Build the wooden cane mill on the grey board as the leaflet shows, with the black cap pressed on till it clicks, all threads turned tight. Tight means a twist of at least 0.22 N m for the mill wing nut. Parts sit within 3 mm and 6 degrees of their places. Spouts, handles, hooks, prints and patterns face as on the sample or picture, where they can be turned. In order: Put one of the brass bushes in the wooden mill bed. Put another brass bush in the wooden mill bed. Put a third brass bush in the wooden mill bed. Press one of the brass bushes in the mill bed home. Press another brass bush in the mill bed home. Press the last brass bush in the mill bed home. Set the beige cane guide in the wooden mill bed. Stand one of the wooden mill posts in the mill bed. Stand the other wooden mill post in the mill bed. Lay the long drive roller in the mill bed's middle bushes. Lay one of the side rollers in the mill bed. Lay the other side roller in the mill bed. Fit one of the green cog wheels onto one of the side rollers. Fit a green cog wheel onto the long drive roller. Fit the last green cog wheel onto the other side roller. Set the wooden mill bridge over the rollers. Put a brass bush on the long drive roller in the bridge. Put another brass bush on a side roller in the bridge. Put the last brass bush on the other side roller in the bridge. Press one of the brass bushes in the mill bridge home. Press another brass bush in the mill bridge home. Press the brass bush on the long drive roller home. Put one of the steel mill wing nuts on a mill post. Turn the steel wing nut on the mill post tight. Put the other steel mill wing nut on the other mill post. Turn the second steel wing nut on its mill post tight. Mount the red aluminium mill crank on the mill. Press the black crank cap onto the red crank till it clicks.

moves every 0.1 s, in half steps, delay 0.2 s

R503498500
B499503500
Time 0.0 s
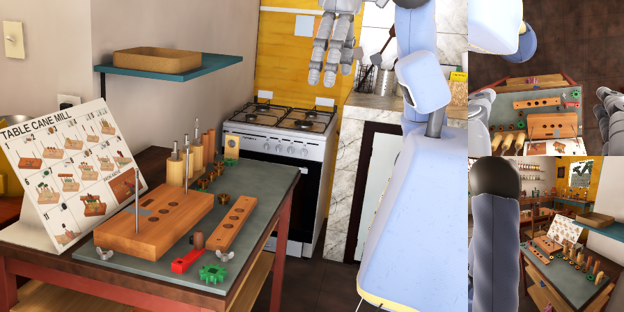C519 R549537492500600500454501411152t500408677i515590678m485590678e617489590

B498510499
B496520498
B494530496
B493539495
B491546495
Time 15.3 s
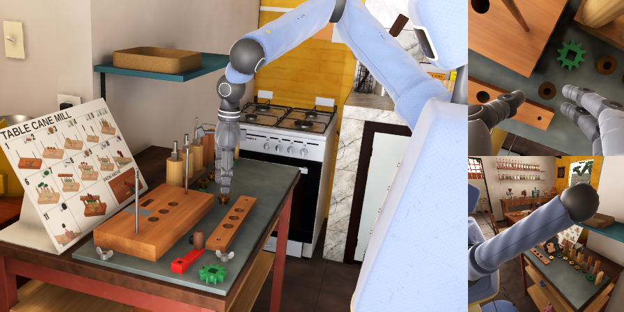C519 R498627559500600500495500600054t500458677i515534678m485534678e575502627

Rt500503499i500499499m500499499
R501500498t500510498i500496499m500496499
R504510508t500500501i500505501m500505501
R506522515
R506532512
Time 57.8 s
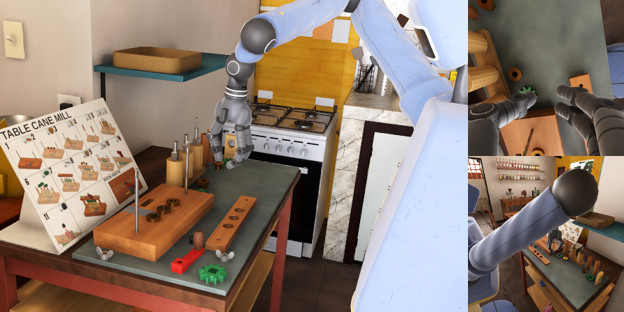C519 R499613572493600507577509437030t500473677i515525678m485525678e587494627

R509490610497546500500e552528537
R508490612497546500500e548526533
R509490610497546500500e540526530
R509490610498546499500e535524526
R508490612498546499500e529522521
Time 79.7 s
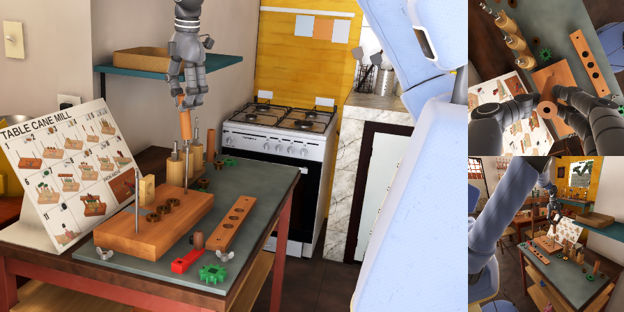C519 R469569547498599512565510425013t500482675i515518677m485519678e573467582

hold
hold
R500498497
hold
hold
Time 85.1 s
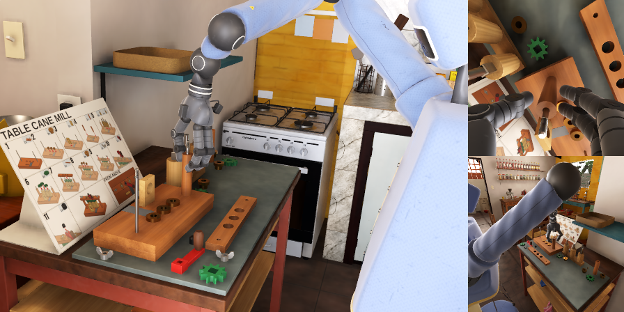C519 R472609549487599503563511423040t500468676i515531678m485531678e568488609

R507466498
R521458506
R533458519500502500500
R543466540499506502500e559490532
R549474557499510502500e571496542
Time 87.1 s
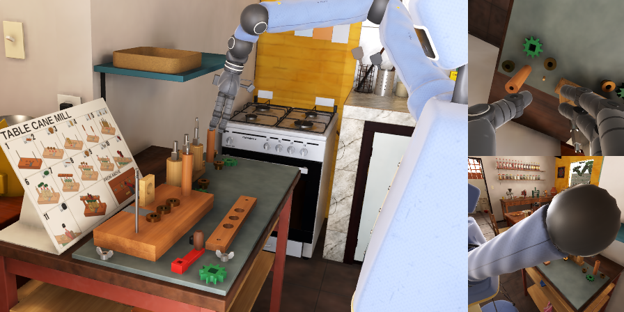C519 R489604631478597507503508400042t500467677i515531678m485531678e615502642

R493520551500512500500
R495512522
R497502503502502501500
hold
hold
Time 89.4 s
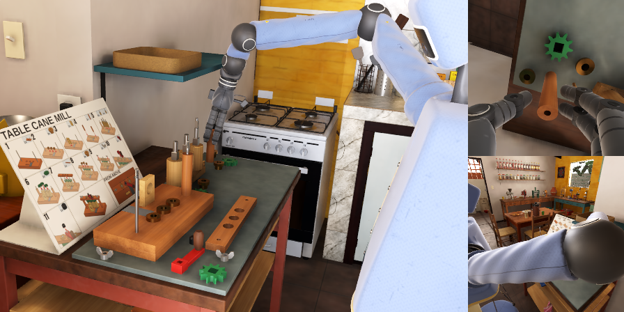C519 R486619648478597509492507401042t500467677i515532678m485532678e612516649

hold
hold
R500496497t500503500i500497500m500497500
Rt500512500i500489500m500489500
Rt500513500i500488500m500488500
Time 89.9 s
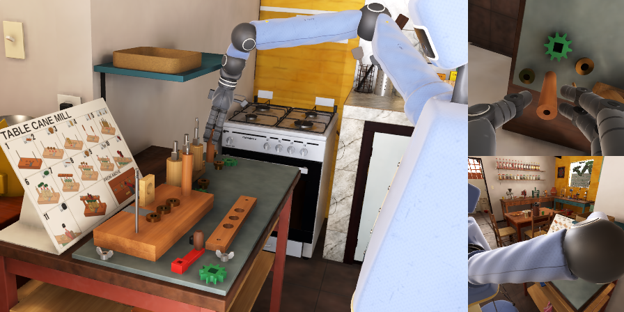C519 R486619647478597509492507401042t500467677i515531678m485531678e612516649

Rt500512500i500487500m500488500
Rt500506498i500495499m500496499
Rt500513494i500490496m500490496
Rt500522489i500484493m500484493
R500488497t500523489i500483492m500481492
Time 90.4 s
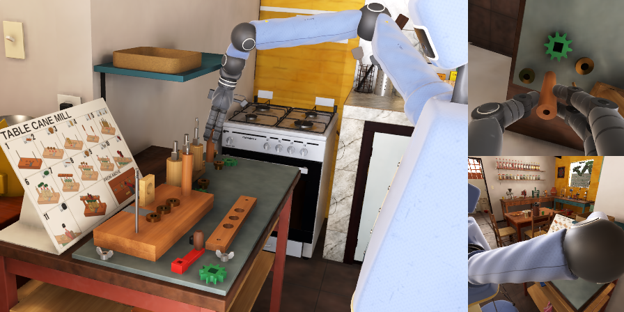C519 R485619647478597509492507401017t500480677i515519678m485520678e611516649

R501474498i500482493
R501466498
R500464497t500522490
R500476497
hold
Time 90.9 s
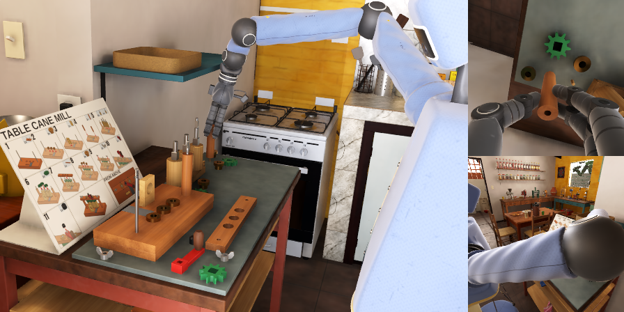C519 R485615647478597508492507401014t500482675i515518678m485519677e612514649

hold
hold
hold
R505484468
R512474438500498497500e496482489
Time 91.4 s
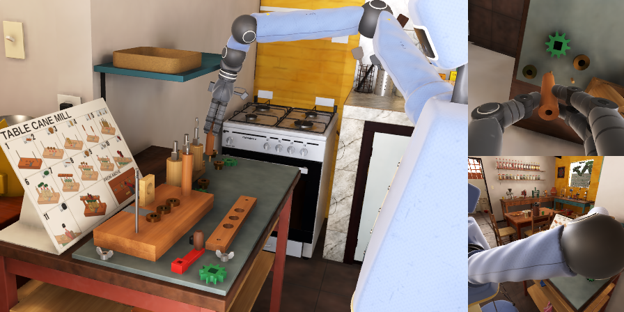C519 R485613647478597509492507401013t500482675i515517677m485519677e612513648

R515466412499498494500e488470480
R513460398498498493500e480468476
R509458394496498492500e474468474
R506460394498498490500e467466471
R503458392498498490500e462466467
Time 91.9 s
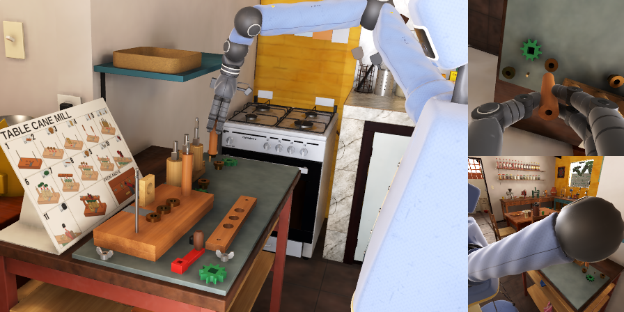C519 R489605627482598508494507400013t500482675i515517677m485519677e611507644

R498458391496498492500e459466465
R493458391496500492500e457462458
R490458392496500492500e459442439
R487460392496500492500e461442437
R485458391497500495500t500521490i500483493m500480492e456458446
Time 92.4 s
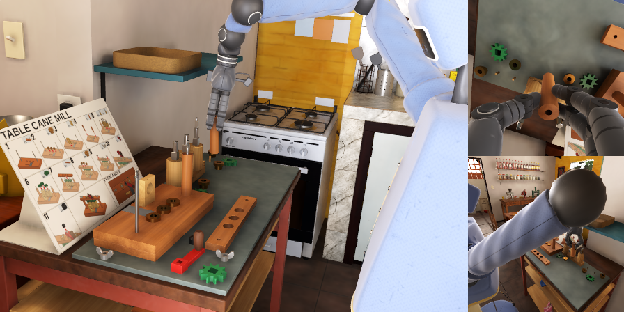C519 R488595599489599506495505400013t500482675i515517677m485519677e601496633

R484460392497500495500e452472451
R483462394497502495500e451476450
R480462394497502495500e456462434
R477462394497500495500e462452423
R476462393497500495500e457464429
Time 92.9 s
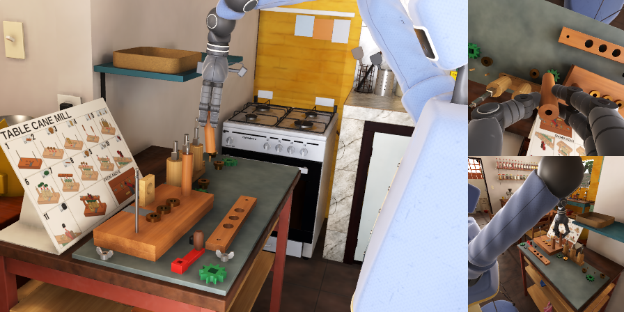C519 R484585570494600504494504400013t500482675i515517677m485519677e589483616

R472464395e451480440
R464470399497500497500e445488440
R458472399e442492438
R452474400498502499500e442496435
R450476403e442498432
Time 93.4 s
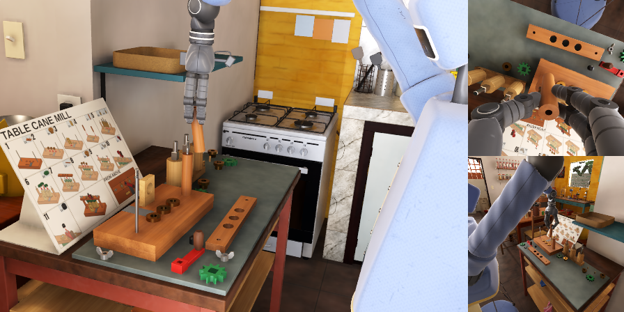C519 R476576541498600502494502400013t500482675i515517677m485519677e576473596

R446478405499502502500e443500431
R443478405e445502428
R441480404497500503500e445504422
R440480405
R442482409500502503500
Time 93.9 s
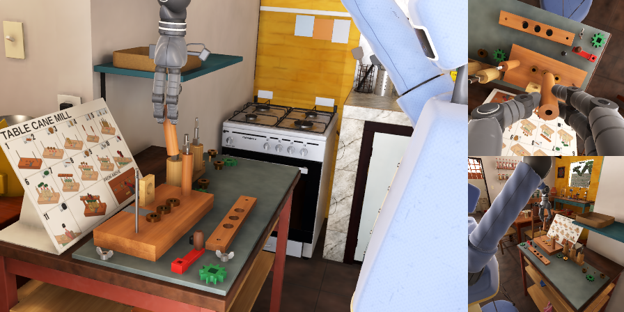C519 R461570515499600501493501400013t500482675i515517677m485519677e561471574

R447488413500502503500
R458500430499500504500
R471508453e474514466
R488506477
hold
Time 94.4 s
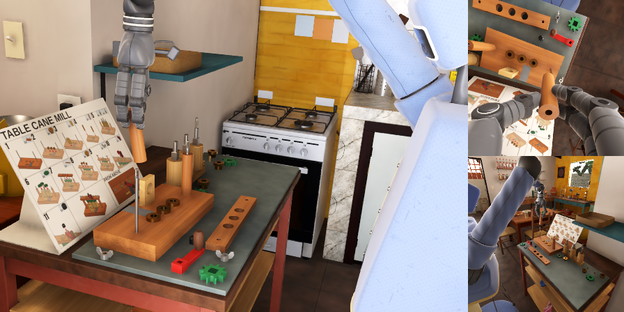C519 R447568493497600501492501400013t500482675i515517677m485519677e548474552

R503498500
hold
hold
hold
hold
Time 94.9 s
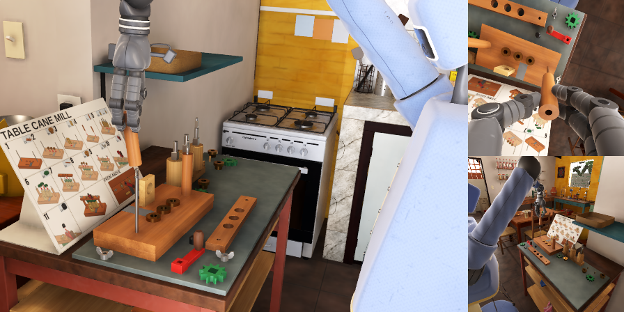C519 R446569492496600501492501400013t500482675i515517677m485519677e546475550

R503500500
hold
Rt500520491m500480491
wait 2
R507500495502500501500
R509504495500500503500
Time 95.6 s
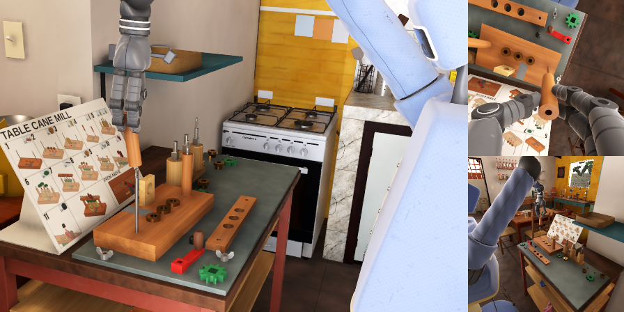C519 R446569492496600501492500400013t500482675i515517677m485519677e546475551

R510506498499500504500
R506506499501500506500
R507504498
R507502495501500506500
R508504496501500508500
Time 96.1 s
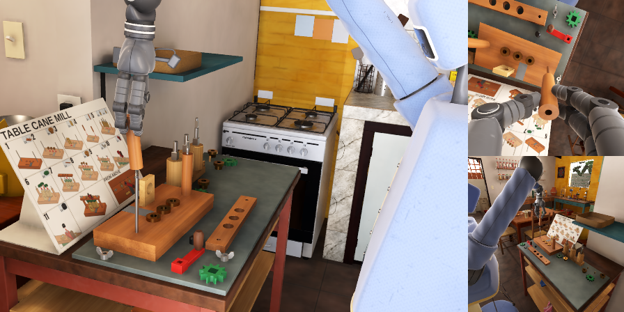C519 R448571492493600501492501400013t500482675i515517677m485519677e547475554

R513508497501500508500
R514508498501500511500
R513508497501500511500
R508504496499500507500
R503500497
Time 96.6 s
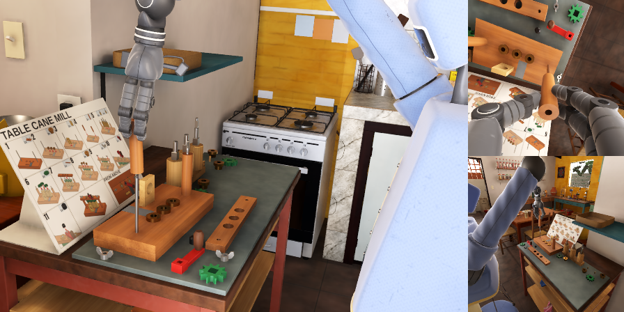C519 R450573491486599502492501400013t500482675i515517677m485519677e549475560

hold
hold
R501522496
R503548497
R501566498e473528511
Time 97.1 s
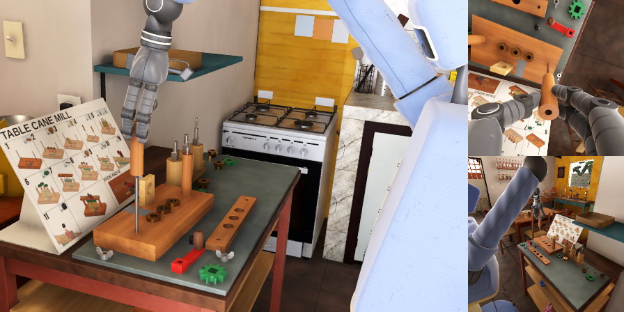C519 R450574491483598502492500400013t500482675i515517677m485519677e550475562

R500574497e471530510
R503578497
R501578498500500500500
R501572498
R503568497
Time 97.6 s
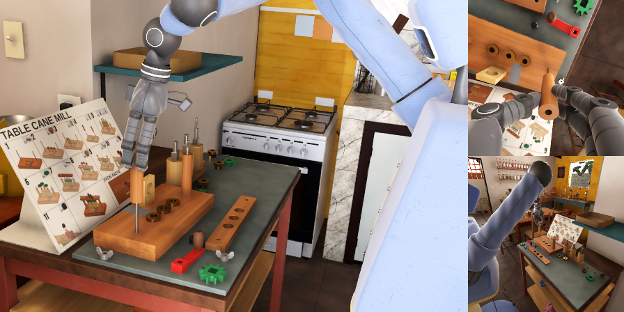C519 R451592491483598502492501400013t500482675i515517677m485519677e543483565

R503554497e476526504
R501536498
R503516497
hold
hold
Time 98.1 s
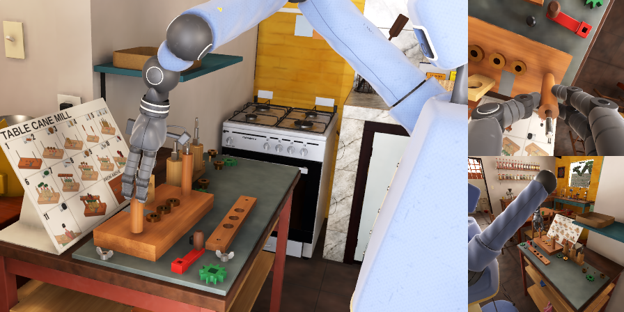C519 R450609491483598502492501400013t500482675i515517677m485519677e536490568

Rt500515494i500487494m500484494
Rt500505498i500495498m500495498
Rt500499500i500501500m500501500
Rt500498500i500502500m500502500
Rt500497500i500503500m500503500
Rt500496500i500504500m500503500
Rt500486500i500515500m500513500
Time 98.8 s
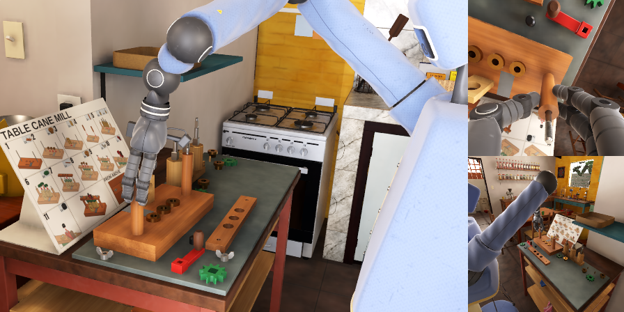C519 R451610491483598502492501400018t500480676i515519677m485522678e536491568

Rt500479500i500521500m500520500
Rt500483501m500516501
Ri500510500m500509500
Rt500496500
Rt500498500
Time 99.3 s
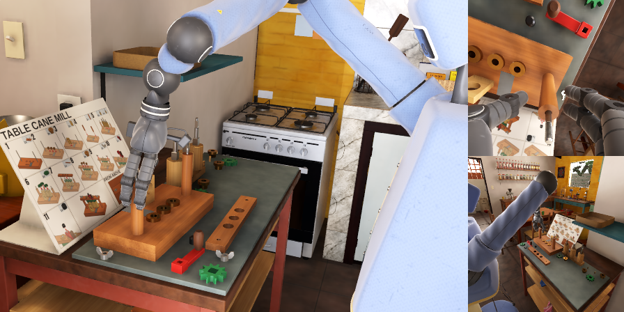C519 R451610491483598502492501400058t500459676i515540678m485540678e536491568

R501496498
R503480497
R510462498501498498500
R525452507504486501500
R538450520505472504500
R548454539507460503500e562458537
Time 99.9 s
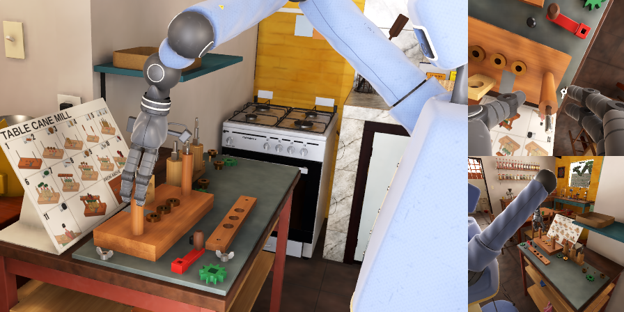C519 R451606491483599502493501400063t500457676i515542678m485542678e538489568

R552462557512452504500e570458544
R547470576513452506500e573466556
R538476593513454506500e575474563
R529484601515460504500e571484562
R524490604513466503500e565490560
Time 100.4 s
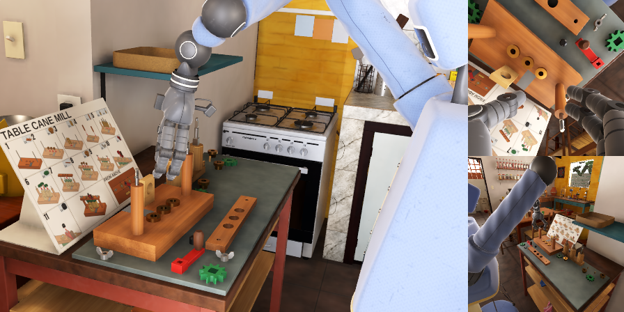C519 R463595505477597503530510405063t500457676i515542678m485542678e555477579

R522492603513470503500e563494559
R525494603513472503500e563498559
R527496604513474503500e565502560
R526496601513476503500e564504557
R525500597512478504500e558510555
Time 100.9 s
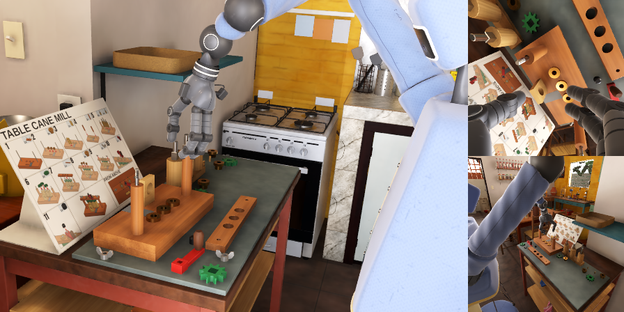C519 R470592534472596506559522422063t500457676i515542678m485542678e575474596

R519506595510480503500e554514554
R509512594511484506500e545520549
R499520597511488506500e538526549
R492524599509492508500e529532549
R486526600508496506500e524534550
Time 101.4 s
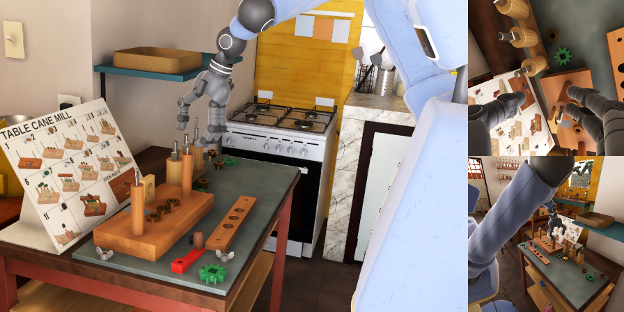C519 R475594562466594508572531438063t500457676i515542678m485542678e591477611

R487526595505500504500e515552561
R491524591500506500500e513566570
R500520590495512496500
R509514584493516492500
R515510577493518489500e510548542
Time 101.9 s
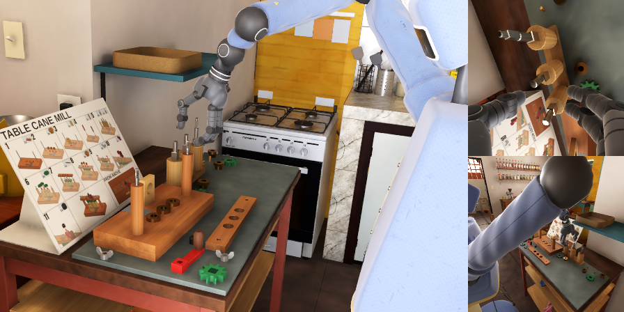C519 R472601590463592511573536442063t500457676i515542678m485542678e597489627

R517510568492518488500e503550541
R515516558492516488500
R511518540495514491500
R506512518
R502500501501502498500
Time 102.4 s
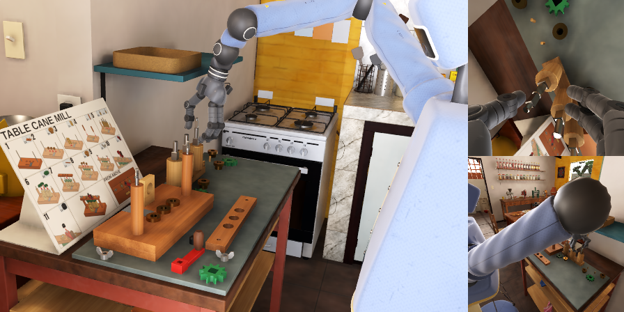C519 R476607612474596507565523428063t500457676i515542678m485542678e600501637

hold
hold
hold
hold
R500496497
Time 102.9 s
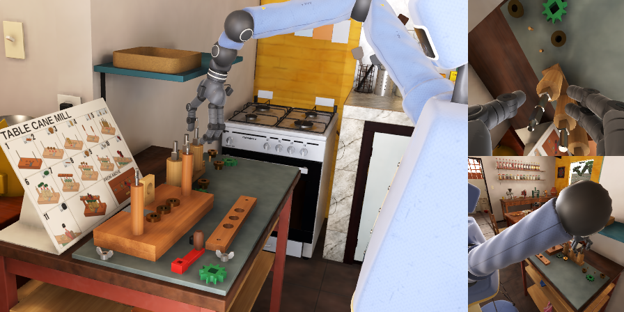C519 R476608614476597508564522426063t500457676i515542678m485542678e600501637

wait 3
R497512497
R496528499500498500500
R494536501
R496538499499498502500
R496530499
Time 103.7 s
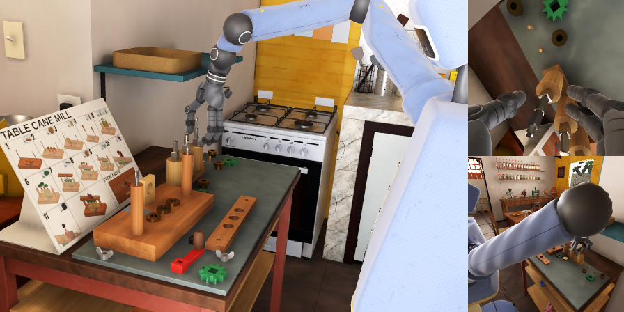C519 R475611614476597508564522426063t500457676i515542678m485542678e598502638

R498522499
R498510496
hold
hold
hold
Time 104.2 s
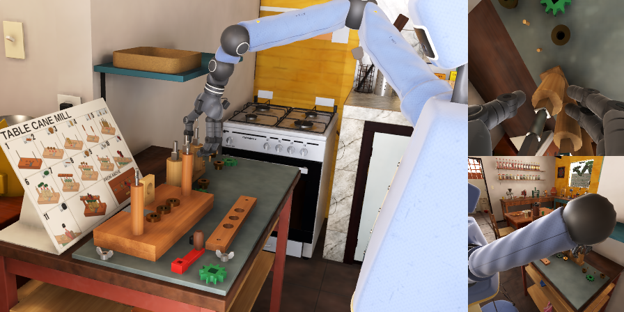C519 R474619614475597507565522427063t500457676i515542678m485542678e596507640

Rt500508500i500492500m500492500
Rt500512500i500489500m500488500
Rt500512500i500489500m500488500
Rt500507500m500494500
Rt500505498i500497499m500497499
Rt500515495i500490497m500490497
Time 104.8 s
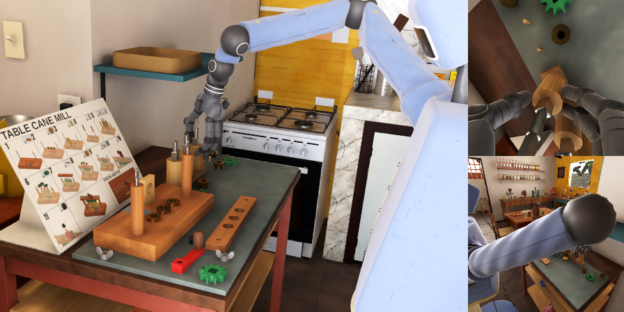C519 R474619614475597507565522427044t500467677i515533678m485533678e596507640

Rt500524491i500482495m500482494
Ri500482495
R501486498t500525491i500479494m500480494e501494496
R501466498
R508448486501498498500t500524492
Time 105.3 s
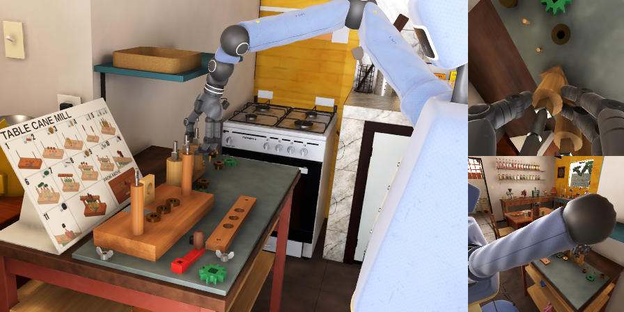C519 R474619614475597507565522427040t500469676i515532677m485531677e596507640

R522444469501492498500
R538448446503484497500
R550454422504478495500e524468483
R547458404502476494500e515464479
R535462392499474494500e500468477
